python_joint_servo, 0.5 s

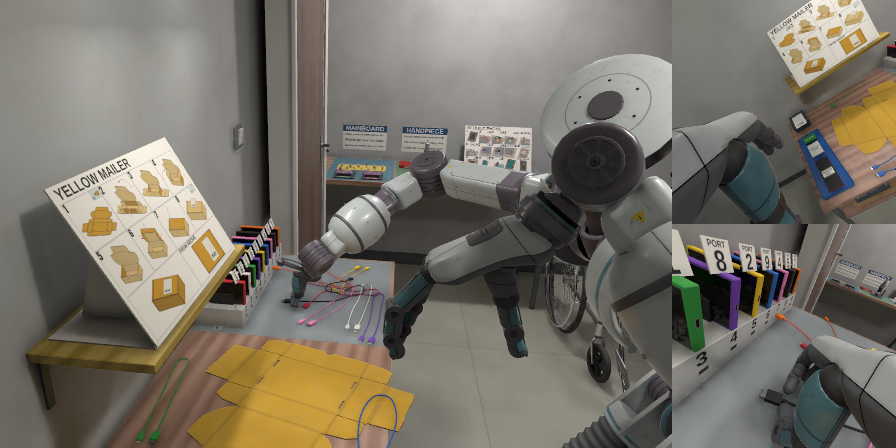R joints 118 53 -118 89 -130 76 -39, 806 -484 -1, 24 1 -97, 9 -100 1, 6, tips 24 39 133, 26 77 135, 9 54 93. L joints 25 83 51 130 92 -101 35, 458 449 479, 0 0 -100, -100 0 0, 119, tips 21 14 152, 30 -130 154, 6 -130 154. Torso joints 420. Base. Camera 566 998 825, 7 -94 -35, -100 -8 2
right.servo_j([2.057, 0.926, -2.059, 1.560, -2.265, 1.333, -0.679])
right.gripper.move(0.006)
right.move_thumb(0.024, 0.039, 0.133)
right.move_index(0.026, 0.077, 0.135)
right.move_middle(0.009, 0.054, 0.093)
left.servo_j([0.433, 1.442, 0.893, 2.275, 1.607, -1.770, 0.617])
left.gripper.move(0.119)
left.move_thumb(0.021, 0.014, 0.152)
left.move_index(0.030, -0.130, 0.154)
left.move_middle(0.006, -0.130, 0.154)
torso.move(0.420)
base.move(0.000, 0.000, 0.000)

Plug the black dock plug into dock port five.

right.servo_j([2.047, 0.921, -2.059, 1.550, -2.269, 1.325, -0.675])
right.gripper.move(0.000)
right.move_thumb(0.024, 0.045, 0.132)
right.move_index(0.027, 0.070, 0.133)
right.move_middle(0.009, 0.054, 0.092)
left.servo_j([0.432, 1.446, 0.890, 2.274, 1.607, -1.766, 0.619])
